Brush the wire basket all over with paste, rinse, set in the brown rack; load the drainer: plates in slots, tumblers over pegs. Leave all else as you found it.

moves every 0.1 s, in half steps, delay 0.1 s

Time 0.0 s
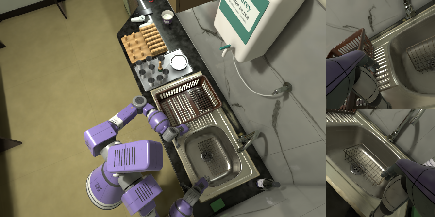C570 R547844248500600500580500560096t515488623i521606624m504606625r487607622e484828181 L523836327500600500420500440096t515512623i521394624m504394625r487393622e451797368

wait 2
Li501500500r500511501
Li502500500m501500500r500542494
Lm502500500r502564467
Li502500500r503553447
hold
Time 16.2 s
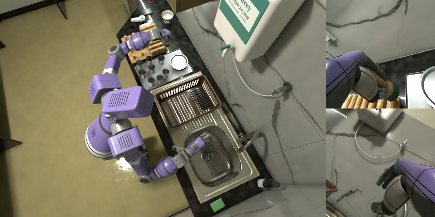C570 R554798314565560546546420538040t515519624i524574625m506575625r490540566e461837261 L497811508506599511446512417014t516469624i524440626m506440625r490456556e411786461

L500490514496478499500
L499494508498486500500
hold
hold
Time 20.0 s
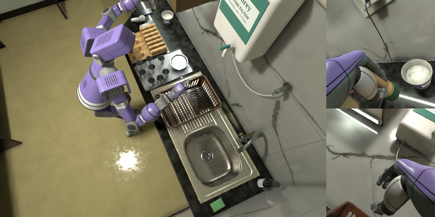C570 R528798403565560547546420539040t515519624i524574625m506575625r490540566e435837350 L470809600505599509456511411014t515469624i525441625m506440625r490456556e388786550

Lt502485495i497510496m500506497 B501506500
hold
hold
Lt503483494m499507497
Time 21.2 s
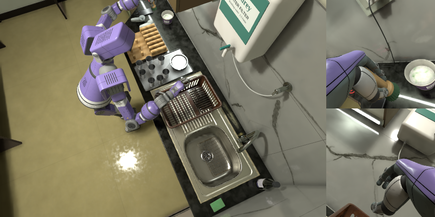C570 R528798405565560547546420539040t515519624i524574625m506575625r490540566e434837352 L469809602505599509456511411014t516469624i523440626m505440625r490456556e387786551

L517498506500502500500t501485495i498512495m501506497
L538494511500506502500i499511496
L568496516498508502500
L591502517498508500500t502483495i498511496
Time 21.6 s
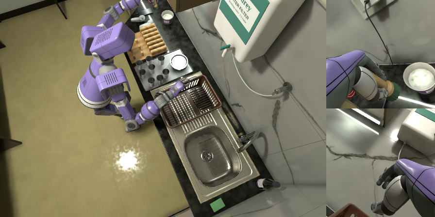C570 R528798405565560547546420539040t515519624i524574625m506575625r490540566e434837352 L477809604505600508453509412014t515469624i524441625m507440625r490456556e397785549

L598518508498508500500
L593536499496508500500
L572562493494510501500
L545578492494512501500
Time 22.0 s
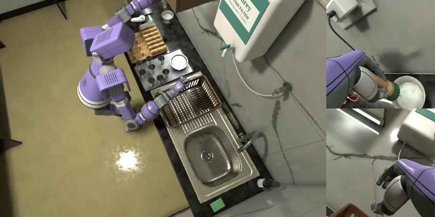C570 R528798405565560547546420539040t515519624i524574625m506575625r490540566e434837352 L496816604504600504447506415014t515469624i524441625m507440625r490456556e419781540

L524582495496510502500
L510574497
L504558500
L500542500
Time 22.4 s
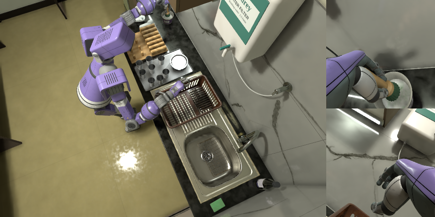C570 R528798405565560547546420539040t515519624i524574625m506575625r490540566e434837352 L499832603503600502443503418014t515469624i524441625m507440625r490456556e425783535

L500526500
L500518500
hold
Lt502481494m499507498
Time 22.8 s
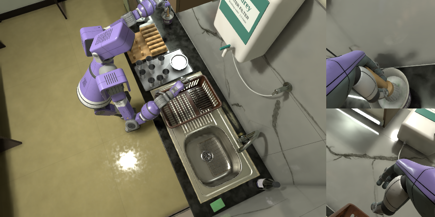C570 R528798405565560547546420539040t515519624i524574625m506575625r490540566e434837352 L499835603504600502443504418014t516470624i524441625m507440625r490456556e426784535

L498508502
Li498512496
hold
hold
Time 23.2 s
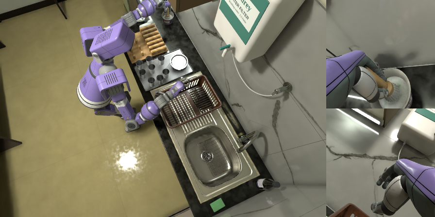C570 R528798405565560547546420539040t515519624i524574625m506575625r490540566e434837352 L499835603504600503443504418014t516470624i525441626m506441625r490456556e427783534

L496492500498502500500
L496474500496504502500
L500448498496506502500t502483495i497510496m500506497
L504430485496510502500t502484495
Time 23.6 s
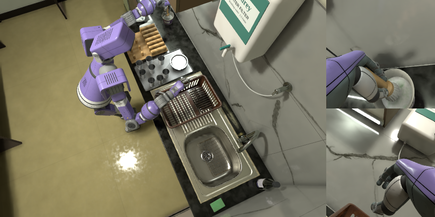C570 R528798405565560547546420539040t515519624i524574625m506575625r490540566e434837352 L499830603502600501441502419014t516469624i525441626m506441625r490456556e426781535

L509434459495514505500t501485495m500505497
L512450432495516505500t501486496m500505498e466512522
L513462410493524507500t501484495e464520521
L509470396491532507500t502483495i498511496m500506498
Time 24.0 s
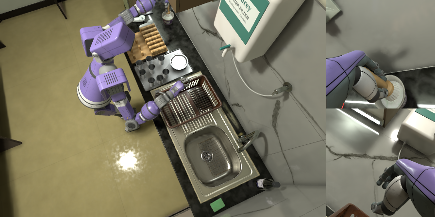C570 R528798405565560547546420539040t515519624i524574625m506575625r490540566e434837352 L501818590499600497431497428014t515469624i524440626m506440625r490456556e420783540

L507476392493534507500
L503478393495536505500
L498484387494538503500
L494488388496538500500
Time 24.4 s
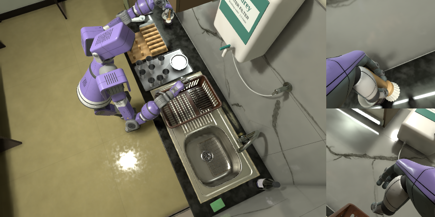C570 R528798405565560547546420539040t515519624i524574625m506575625r490540566e435837352 L502813567494600495415492448014t515469624i524441626m506440625r490456556e415788542

L492490386498538500500
L488492387498538498500t502485495i498510496
L484496389500536496500e480516504
L482498387500536496500
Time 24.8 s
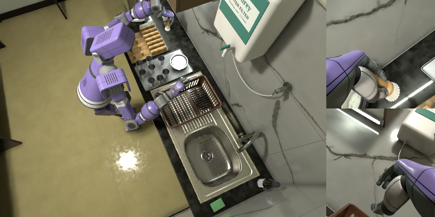C570 R528798405565560547546420539040t515519624i524574625m506575625r490540566e435837352 L499811543495600497404494473014t515469624i524441625m506440625r490456556e410792542

L482500385501536496500
L482500385501536494500t502483495i497511496
L480500388501534494500
L480500388501532494500t502482494m500507497
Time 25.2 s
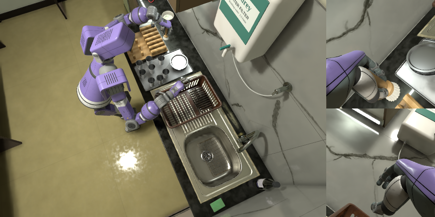C570 R528798405565560547546420539040t515519624i524574625m506575625r490540566e434837352 L495811519499600500400499499014t515469624i524440625m506440625r490456556e409797542

L482500387501530494500
L484498387501530494500
L484496387501528496500
L487494391501524496500
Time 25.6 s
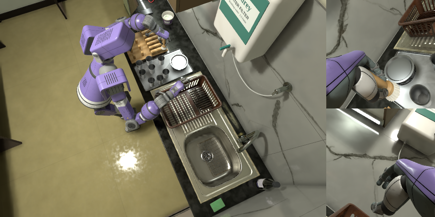C570 R528798405565560547546420539040t515519624i524574625m506575625r490540566e434837352 L491811495503600502402503521014t515469624i523440625m506440625r490456556e413800538

L492490388502522498500
L497486396500520500500
L500488417500514502500
L499492444500510502500e534490478
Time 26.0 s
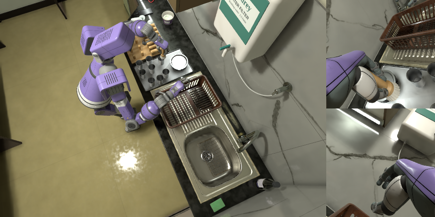C570 R528798405565560547546420539040t515519624i524574625m506575625r490540566e434837352 L490809473504600503406503534014t515469624i523440625m506440625r490456556e424800530

L501494472
hold
hold
hold
L500500500
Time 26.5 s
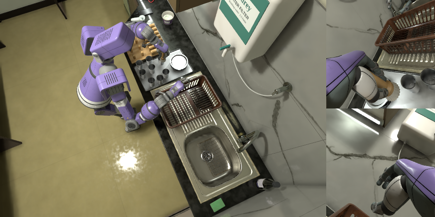C570 R528798405565560547546420539040t515519624i524574625m506575625r490540566e434837352 L490808470504600502407503536014t515469624i523440625m506440625r490456556e426799528

B500498500
B500496500
B500493500
B500491500
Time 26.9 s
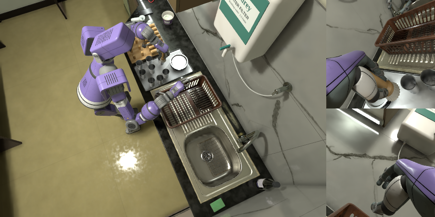C570 R528798404565560547546420539040t515519624i524574625m506575625r490540566e435837350 L490808468504600502407503536014t515469624i523440625m506440625r490456556e427799527

B500489500
B500487500
B500485500
B500484500
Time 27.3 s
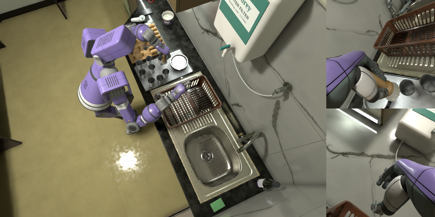C570 R530798399565560547546420539040t515519624i524574625m506575625r490540566e437837345 L492808463504600502407503536014t515469624i523440625m506440625r490456556e429799522

B500482500
B500479500
B500477500
B501475500
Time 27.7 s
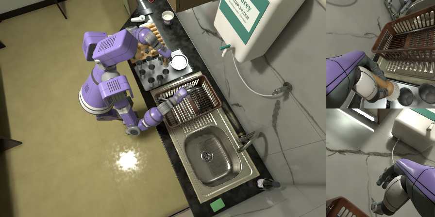C570 R534798391565560547546420539040t515519624i524574625m506575625r490540566e441837337 L496808455504600502407503536014t515469624i523440625m506440625r490456556e432799514

B501474500
B500472500
B500471500
B500469500
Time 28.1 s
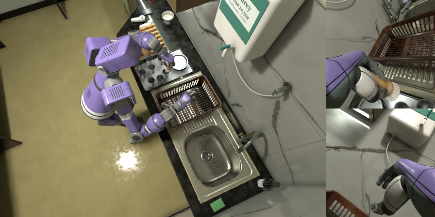C570 R539798380565560547546420539040t515519624i524574625m506575625r490540566e446837327 L501808445504600502407503536014t515469624i523440625m506440625r490456556e437799503

B500468500
B500467500
Lt501483494 B500466500
B500465500
